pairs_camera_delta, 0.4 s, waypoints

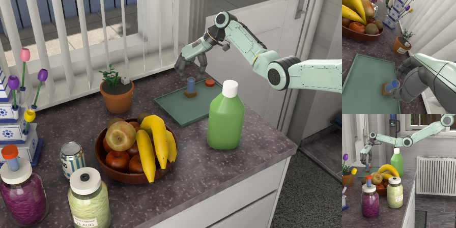R 85 -159 1608, -3 78 63, -100 3 -8, 44, tips 19 25 149, 31 88 150, 8 88 150, -13 49 80. Base. Camera 993, 2 -78 -63

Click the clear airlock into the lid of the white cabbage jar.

position x=+0 y=+20 z=+17 thumb thumb_x=+0 thumb_y=+0 thumb_z=+0 index index_x=+0 index_y=+0 index_z=+0 middle middle_x=+0 middle_y=+0 middle_z=+0 ring ring_x=+0 ring_y=+0 ring_z=+0 | base forward=+0 left=+0 turn_left=+0.0
